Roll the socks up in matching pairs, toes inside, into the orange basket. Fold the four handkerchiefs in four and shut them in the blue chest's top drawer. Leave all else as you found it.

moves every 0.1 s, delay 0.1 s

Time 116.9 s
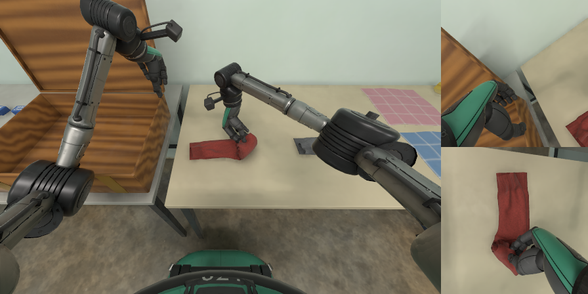C552 R524610345565561455449579534000t519546622i522561627m506556626r487550622l473552609e563556298 L459569364500600500507500400050t515486624i521421625m504420625r488420621l473418609e426574283 E500545

R491503504497494495500
R491503504497494495500
R491503504498494495500
R492504503499495496500
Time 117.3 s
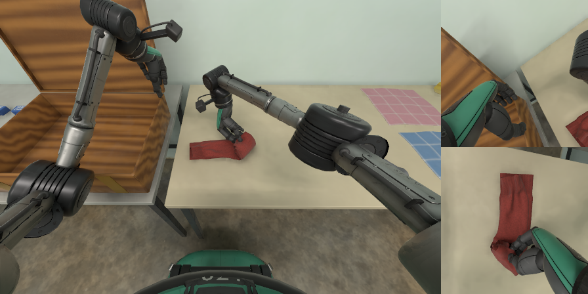C552 R521611347573554459453584526000t519546622i522561627m506556626r487550622l473552609e551553299 L459569364500600500507500400050t515486624i521421625m504420625r488420621l473418609e426574283 E500545

R494506503499497498500
R495508503499498498500
R495507502499497498500
Re485497496
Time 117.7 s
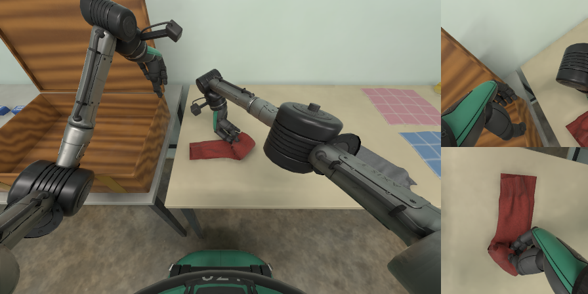C552 R519613348577551460455586523000t519546622i522561627m506556626r487550622l473552609e537551296 L459569364500600500507500400050t515486624i521421625m504420625r488420621l473418609e426574283 E500545

hold
hold
R500500500
hold
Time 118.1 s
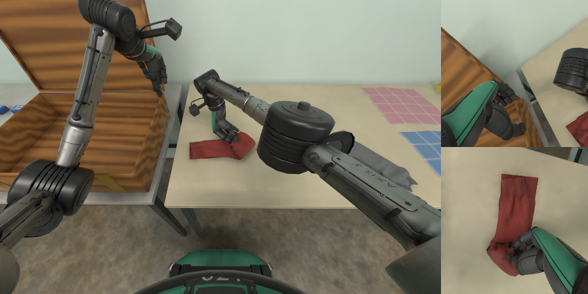C552 R518614348578550462455587521000t519546622i522561627m506556626r487550622l473552609e534549295 L459569363500600500507500400050t515486624i521421625m504420625r488420621l473418609e426574283 E500545

hold
hold
hold
hold
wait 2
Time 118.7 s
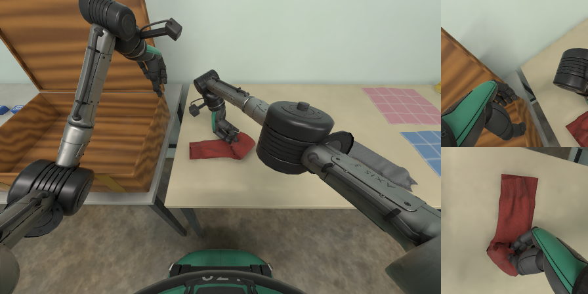C552 R518614348578550462455587521000t519546622i522561627m506556626r487550622l473552609e533549295 L459569364500600500507500400050t515486624i521421625m504420625r488420621l473418609e426574283 E500545

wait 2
R500500500501500500500
R500500500501500501500t501528483i497475489m499489494r500502500l499502500
R500500500501500502500t498508496i498488495m498498498r500508500l499508501
R500499500t496488502i497501498m498507499r500510500l500511500
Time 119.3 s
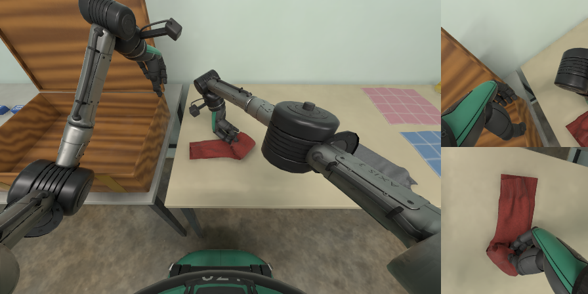C552 R518614349578551463454586522000t520546622i525561627m505556626r487551622l472553609e536550296 L459569364500600500507500400050t515486624i521421625m504420625r488420621l473418609e426574283 E500545

R500499500501500502500t495483503i497504499m499509500r500513500l501513500
Rt496482503i499506500m500509500
R500499500501501502500t499490501i500504500m500504500
R499499500501501502500t500498500i500501500m501500500r500501500
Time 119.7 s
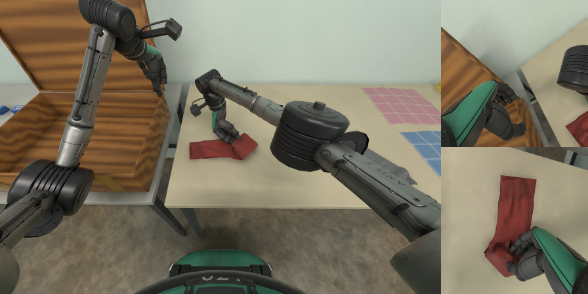C552 R517614349576553463452585523022t515528625i521565625m504566625r487565622l473567610e540551297 L459569364500600500507500400050t515486624i521421625m504420625r488420621l473418609e426574283 E500545

R497499502503500504500t501499500i500502500m500501500r500502500l500503500e511497503
R493498504504500507500t500499500
R492497504504500509500
R492499503504500509500e518499505
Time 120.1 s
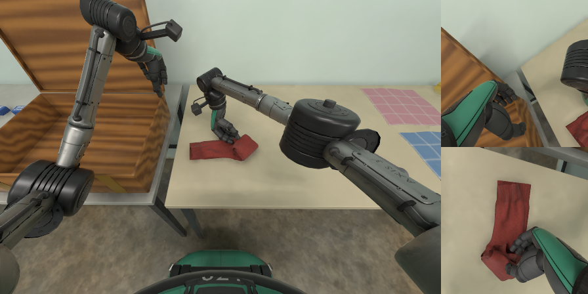C552 R515614350572560465446580527026t515527624i521567625m504567625r487567622l473570610e545551298 L459569364500600500507500400050t515486624i521421625m504420625r488420621l473418609e426574283 E500545

R492498504504500508500
R492497504504500508500t500497500i500502500m500503500r500503500l500503500
R494494503504501509500t500495500i500505500m500505500r500505500l500505500
R496492502505502510500
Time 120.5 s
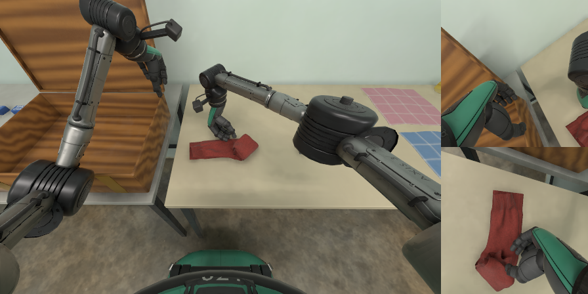C552 R512614351565569469438572531027t515526624i521568625m504568625r487568622l473571610e551550299 L459569364500600500507500400050t515486624i521421625m504420625r488420621l473418609e426574283 E500545

R497490502505502509500
R497490502505501509500
R496490502504501509500
R497491501504502509500t500498500i500502500m500502500r500503500l500502500
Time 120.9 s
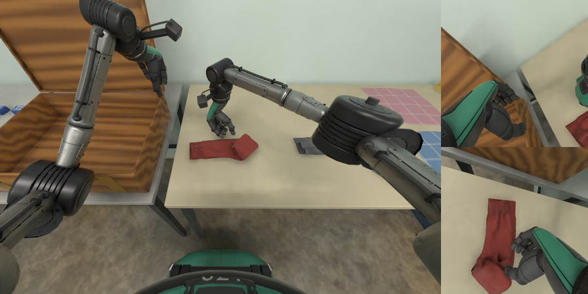C552 R510610353553581474428559537036t515521624i521572625m504572625r487572622l473575610e561550300 L459569364500600500507500400050t515486624i521421625m504420625r488420621l473418609e426574283 E500545

R501490499505502510500t500492500i500507500m500508500r500508500l500508500
R507489497506502511500t500487500i500512500m500513500r500513500l500513500
R510488495506502511500m500510500
R510488495506502511500
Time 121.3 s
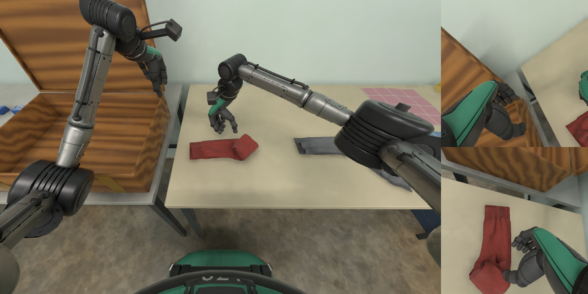C552 R510606352539590479422544544055t515512624i521582626m504583625r487583622l472586610e572552299 L459569364500600500507500400050t515486624i521421625m504420625r488420621l473418609e426574283 E500545

R510488495506502511500
R510489495506502511500
R510489495506502511500
R510489495506502511500e529502485
